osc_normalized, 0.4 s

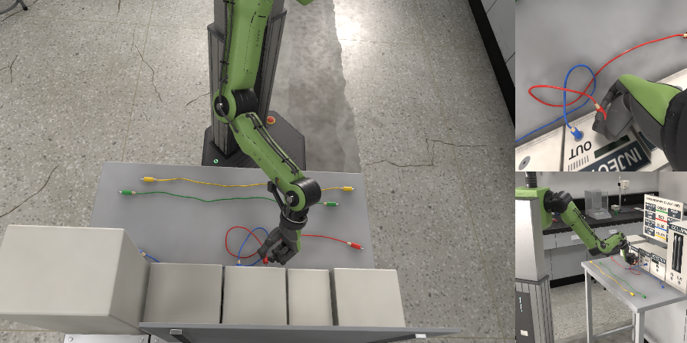R 492 -504 48, 2 -90 -44, 39 41 -82, 2, tips 20 34 107, 19 56 107, 6 45 63, -10 43 56. Base. Camera 601 -743 1008, -28 37 -88, 69 72 9

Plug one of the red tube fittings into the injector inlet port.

[0.014, 0.009, -0.009, 0.015, 0.006, 0.020, 1.00, -0.014, -0.068, 0.050, -0.018, 0.060, 0.056, 0.000, 0.006, -0.006, 0.000, 0.007, -0.013, 0.000, 0.000, 0.000]
